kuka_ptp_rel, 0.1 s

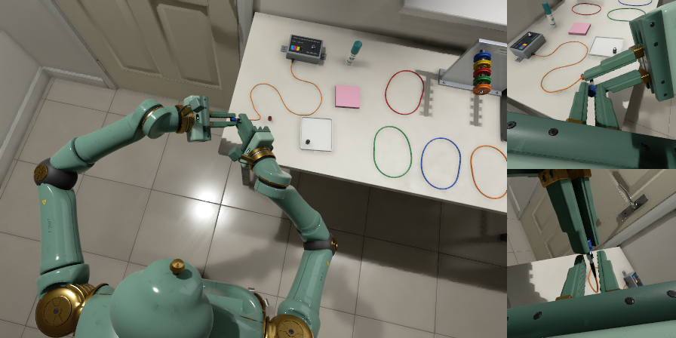R joints 69 19 -32 118 52 -83 -13, 666 -53 118, 82 51 -27, 47 -32 82, 18. L joints 109 29 -73 92 -102 55 141, 660 -24 130, 36 -79 -50, -92 -23 -30, 11. Torso joints 125. Camera 302 -137 917, 28 4 -96, 16 -99 1

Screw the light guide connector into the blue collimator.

R: PTP_REL {A1 -0.06, A2 -0.01, A3 -0.08, A4 0.08, A5 -0.39, A6 0.08, A7 -0.02}
R: GRIP(3.2)
L: PTP_REL {A1 0.00, A2 -0.02, A3 0.09, A4 -0.05, A5 -0.02, A6 0.22, A7 1.48}
L: GRIP(0.1)
